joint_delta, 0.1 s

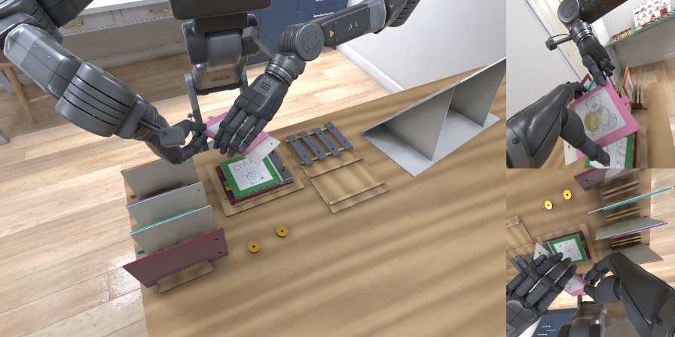R joints 80 39 -79 71 -67 96 -97, 465 -150 179, -61 71 -34, 22 -26 -94, 0, tips 15 40 124, 22 55 125, 7 53 124, -10 43 56, -22 42 51. L joints 75 29 -88 104 49 -35 44, 472 -76 152, 8 -36 -93, -64 69 -33, 96, tips 15 24 116, 21 -119 115, 4 -121 115, -13 -123 111, -29 -119 91. Torso joints 323. Base. Camera 870 -165 556, -59 18 -79, 30 96 0

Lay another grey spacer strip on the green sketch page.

Rt500523489i499487495m499491496r500500500l500500500 L495497500496493502501500t500505496i500497498m500498500r500500500l500499499 B500500500
